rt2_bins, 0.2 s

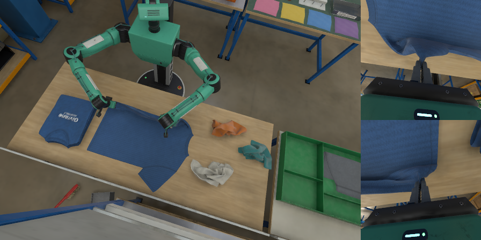R 575 -149 872, -44 0 -90, 0 -100 0, 3. L 599 291 950, -43 -1 -90, 1 -100 1, 4. Base. Camera 1056 410 2123, -38 -4 -93, -28 96 8

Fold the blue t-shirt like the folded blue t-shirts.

0 135 128 124 128 138 128 253 147 129 116 128 138 128 255 128 128 128
